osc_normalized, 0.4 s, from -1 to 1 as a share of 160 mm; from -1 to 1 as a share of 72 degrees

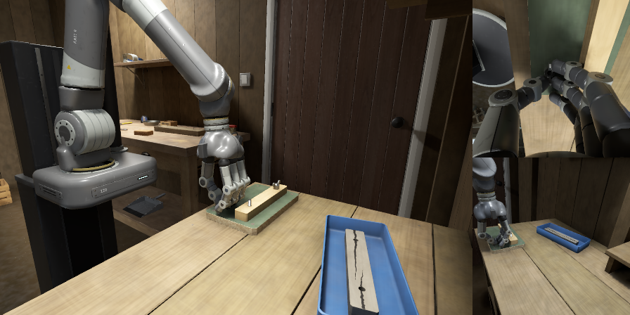R 450 109 44, 11 -1 -99, 99 -5 11, 1, tips 0 -15 176, 30 8 179, 0 9 179, -30 8 178. Camera 796 -390 310, -51 82 -25, 85 53 1

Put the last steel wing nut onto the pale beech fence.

[0.000, 0.001, 0.018, 0.000, 0.000, 0.000, 1.00, 0.000, 0.054, -0.024, 0.000, -0.027, -0.011, 0.000, -0.032, -0.014, 0.000, -0.023, -0.008]
